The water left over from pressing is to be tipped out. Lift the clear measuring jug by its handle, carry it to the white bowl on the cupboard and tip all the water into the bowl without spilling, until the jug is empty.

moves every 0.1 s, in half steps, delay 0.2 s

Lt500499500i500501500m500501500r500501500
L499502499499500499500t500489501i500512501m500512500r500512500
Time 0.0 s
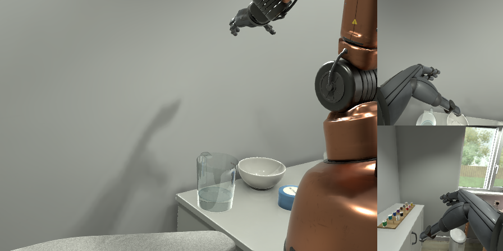C520 R698618615505557582592465519081t513490603i518589604m503590605r489590602e674532544 L547581665540561569586501449081t513510603i518411604m503411605r489410602e593511574

L496508499494500497500i500514501
L492520500487502496500t500486501i500513501m500512500r500512500
L487532499480504492500t500488500i500511500m500512500r500512500
L480542498474504492500t500488500i500511500m500512500r500512500
L476550499469502492500t500489500i500510500m500512500r500512500
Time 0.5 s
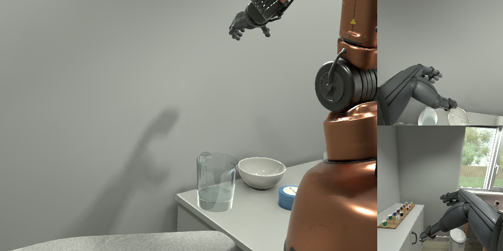C520 R698618615505557582592465519081t513490603i518589604m503590605r489590602e674532544 L546585665543565563585493448056t513495605i518428606m503425605r489425602e589511576

L475554501465502496500t500489500i500511500m500512500r500512500
L477556500465502499500t500491500i500506500m500505500r500505500
L476560502465500502500t500497500i500505500m500505500r500505500
L473564502465500505500m500501500
L470570502465500511500t500494499i500505499m500504499
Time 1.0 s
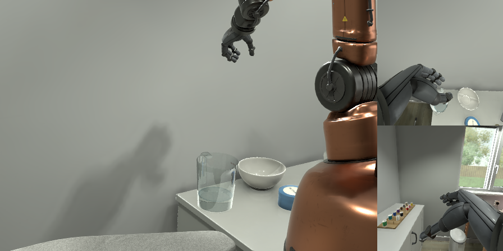C520 R698618615505557582592465519081t513490603i518589604m503590605r489590602e674532544 L540601664546580539584475452028t513481605i518441606m503440605r489439602e582512590

L466576504466500515500t500499500i500501500m500501500
L465578505473500516500t500499500i500499500
L463578506479500516500t500501500
L463578506485502516500
L459582508495502517500
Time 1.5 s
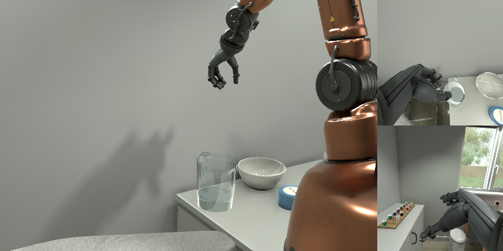C520 R698618615505557582592465519081t513490603i518589604m503590605r489590602e674532544 L530622665536592515587473459025t513480605i518442606m503442605r490441602e571519605

L456588508502504516500
L459582508509504511500
L461572506517504508500e425548517
L462564505523504505500
L465564505528504499500
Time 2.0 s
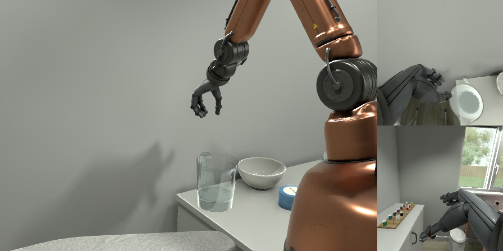C520 R698618615505557582592465519081t513490603i518589604m503590605r489590602e674532544 L520642667526595515589483457025t513480604i518442606m503442605r490441602e557528615

L465562505532504492500e411568486
L468552508534504488500e422568483
L473544505534506485500e435566487
L477534503532506484500e449560493
L482530502531508482500e457560495
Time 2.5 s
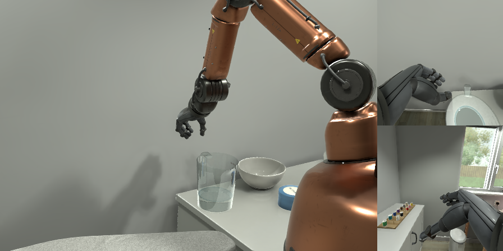C520 R698618615505557582592465519081t513490603i518589604m503590605r489590602e674532544 L510659670533584543586492449025t513480604i518442606m503442605r490441602e532548612

L484528502529508484500e462562494
L486526503528510482500e465564494
L486522503528514482500e469564495
L487520502525514483500e476562499
L492516500518512487500e485552505
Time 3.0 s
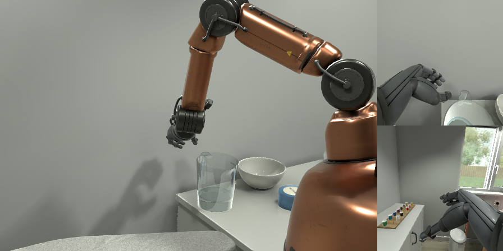C520 R698618615505557582592465519081t513490603i518589604m503590605r489590602e674532544 L506665671550563559579494439025t513480604i518442606m503442605r490441602e521565611

L493512502514512491500e492542509
L494510503513510493500e495538509
L496508501510508493500e496532507
L497504500e497516503
L499500501
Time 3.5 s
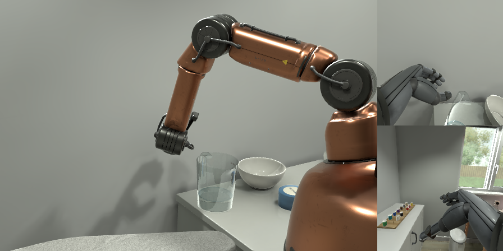C520 R698618615505557582592465519081t513490603i518589604m503590605r489590602e674532544 L505668672561550561573495431025t513480604i518442606m503442605r490441602e519575612

hold
hold
L501504501503498500500t500499500i500502500m500501500r500503500
L503512506506498497500t501490498i500507498m500503499e500522508
L504524513511498491500t500497500i500503500m500504500r500503500e502542516
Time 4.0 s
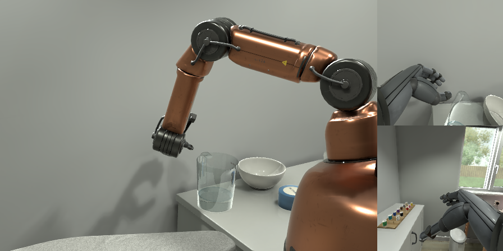C520 R698618615505557582592465519081t513490603i518589604m503590605r489590602e674532544 L505669672562548561572495431025t513480604i518442606m503442605r490441602e519577613

L507534521515496487500t501490498i500506499m500504499e503560520
L510544527519494483500t499503501i500498501m500499500e506580523
L515550531522496480500t500491498i500505499m500503499e515594525
L522548532522504480500t499504501i500498500m500500501
L526538533517510483500
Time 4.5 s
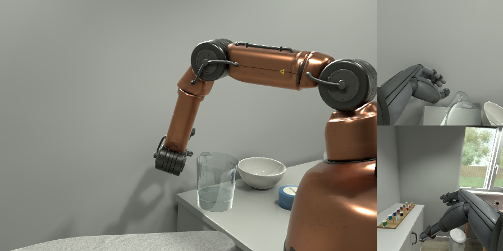C520 R698618615505557582592465519081t513490603i518589604m503590605r489590602e674532544 L507677677565532569574496433014t513473604i518447605m503445605r490445602e519591617

L526524525511516488500
L522508518506518494500
L516502512503514497500m500499500
L510500510501510499500
Lm500497500
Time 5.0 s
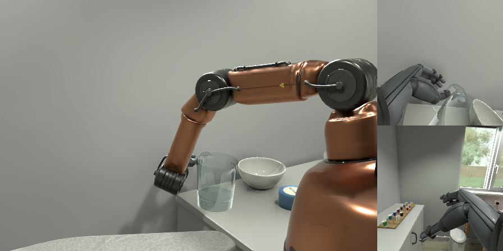C520 R698618615505557582592465519081t513490603i518589604m503590605r489590602e674532544 L513684684576516563565496424016t512475604i518446605m503447605r490445602e523610619

hold
L499498504
Lm500496500
hold
L501498501m500495500
L506498497m499494501
L510500493
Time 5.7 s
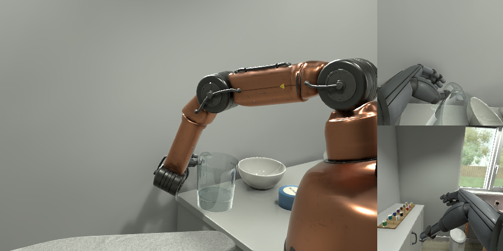C520 R698618615505557582592465519081t513490603i518589604m503590605r489590602e674532544 L514684684577515561563496422017t512476604i518446605m504447604r490445602e524611619

L511500488
L511500486m500502500
L510500487
L507500493m501503500
Lt501498500i500501500m501500500
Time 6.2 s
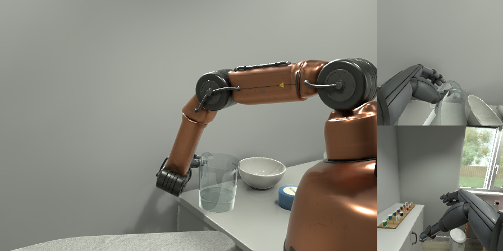C520 R698618615505557582592465519081t513490603i518589604m503590605r489590602e674532544 L517684682578515561562496422018t512475604i518446605m503443605r490445602e523610619

Lt501493498i500503499m500501499
Lt501491498i500504499
Lt500503501i500499501m500501501
L497498503500502500500i500498501m500500501
L499498507500506500500
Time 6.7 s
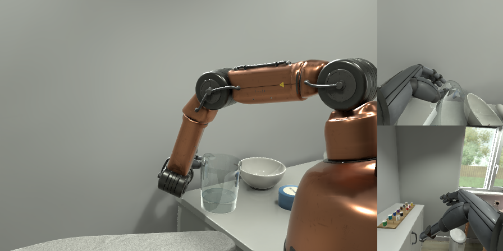C520 R698618615505557582592465519081t513490603i518589604m503590605r489590602e674532544 L518684681578516561562496422010t513469603i518447604m503445604r490445602e523609619

L500498511500510500500
L503498511499512501500
L507498510499514501500
L510498510500514500500
L509500505500512500500
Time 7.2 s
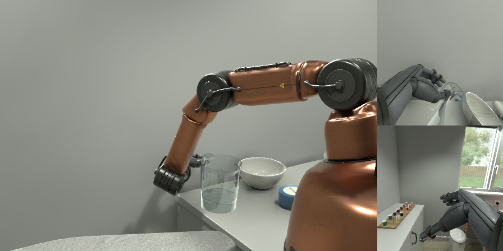C520 R698618615505557582592465519081t513490603i518589604m503590605r489590602e674532544 L518684683582516555556496417018t513476605i518445606m503445605r490445602e524611620

L506500503500508500500
hold
hold
hold
L501498501t500496499i500502500m500501500r500503500
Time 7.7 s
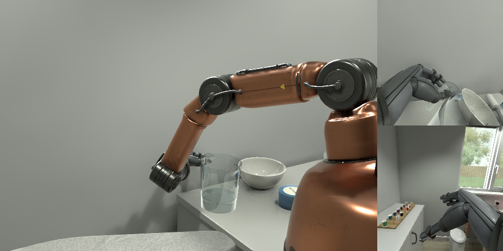C520 R698618615505557582592465519081t513490603i518589604m503590605r489590602e674532544 L520684684586516548549496413018t513476605i518445606m503445605r490445602e525613621

L504498501500502500500t501489497i500506498m500503499
Lt500495499i500503500m500501500
Lt501490497i500506498m500503499
Lt501485494i499508497m500504498r500504500
Lt501492497i500504498m500502499
Lr500503499
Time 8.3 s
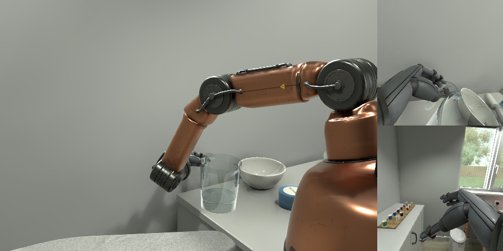C520 R698618615505557582592465519081t513490603i518589604m503590605r489590602e674532544 L520684685587516548549496413007t513468603i518450605m503448605r490448602e526613621

Lt502484493i500509497m500504499r500505498
Lt504472485i499516493m501508497r501506498
Lt506467479i499519491m501510496r501506498
Lt506466477i499519490r501506498
Lt506466477i499521489m500510495r501507497
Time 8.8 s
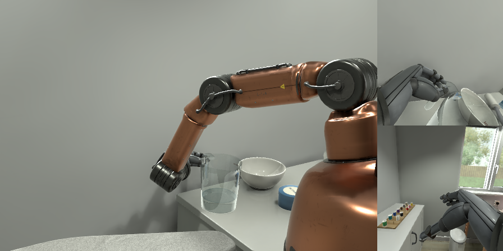C520 R698618615505557582592465519081t513490603i518589604m503590605r489590602e674532544 L520684685586516548549496413004t513467602i517451604m504450604r490450602e526613621

hold
Lm500511495
hold
hold
L500496500
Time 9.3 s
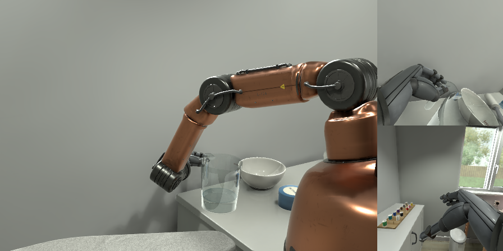C520 R698618615505557582592465519081t513490603i518589604m503590605r489590602e674532544 L520684685586516548549496413003t513466602i519451604m504450604r490450602e526613621

L500492497497502497500
L500484494494502497500
L503478491493502496500
L504470490493500496500t508465476i498520490r500507497
L505464489491496495500
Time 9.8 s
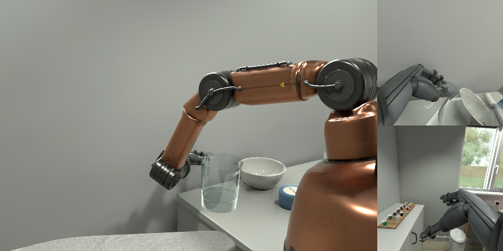C520 R698618615505557582592465519081t513490603i518589604m503590605r489590602e674532544 L520681684587516546548493412003t511467603i519452604m503450604r490448602e525609622

L504462493494488497500i498518491
L506466494497482500500
L506470494499478501500t513464476i499516492r501511496
L504472496499474501500
L506472497500472503500
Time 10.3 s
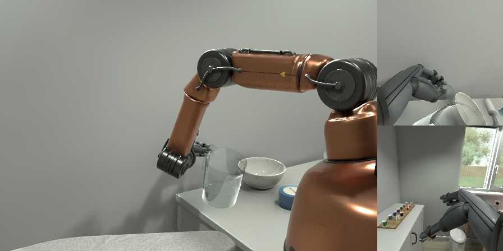C520 R698618615505557582592465519081t513490603i518589604m503590605r489590602e674532544 L522673682581517556558490419003t508467602i518455603m504449605r489445603e524595623

L507472498503470503500
L507474498503470503500e512470514
L506476497503470503500t514464475i499515492e514474517
L507478498501470504500
L506478500501470504500
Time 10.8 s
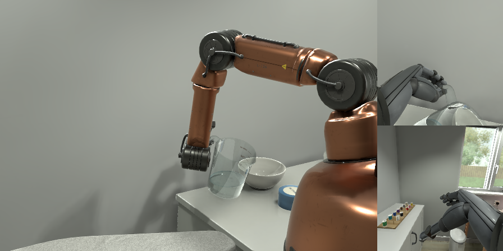C520 R698618615505557582592465519081t513490603i518589604m503590605r489590602e674532544 L522666682561518577579494439003t508467603i517454603m504449605r490445603e525585625

L506478500503470506500t515464475
L507480498504470507500
L508482500504472510500
L508482500503474511500t516463474
L508484500502474513500
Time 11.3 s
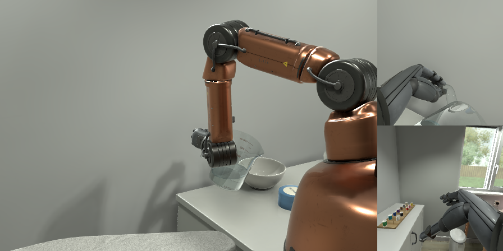C520 R698618615505557582592465519081t513490603i518589604m503590605r489590602e674532544 L523662683538519591592502461003t508467603i516454603m504449604r490445603e527581627

L508486500500474514500
L508488497502474516500
L508490497500474517500
L507492498499476518500
L508492500500478520500
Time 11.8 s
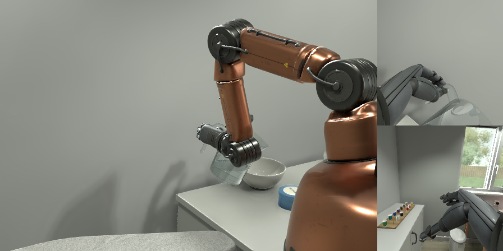C520 R698618615505557582592465519081t513490603i518589604m503590605r489590602e674532544 L524658683509521597597518487004t510468603i516453604m504450604r489447602e530582631

L508492500500478520500t515463473m500510495
L508494500499480521500
L508496500498482523500
L507500498498482523500
L508504497495482523500e565516554
